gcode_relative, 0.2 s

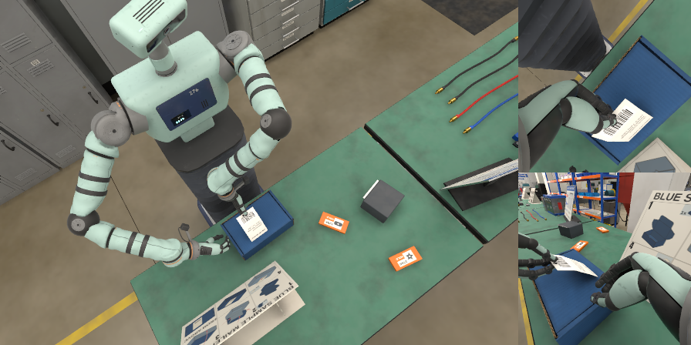R 397 -144 150, -35 60 -72, 87 50 0, 9, tips 13 29 105, 18 50 105, 3 51 105. L 362 -29 154, 79 2 -62, 62 -4 79, 0, tips 14 -36 104, 18 -43 105, 3 -42 105. Base. Camera 796 -105 1320, -41 16 -90, 55 83 -11

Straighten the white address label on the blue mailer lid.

T1 G91 G1 X0.0 Y0.0 Z0.0 A0.0 B0.0 C0.0 S8.9
T2 G91 G1 X-6.5 Y-0.2 Z-9.4
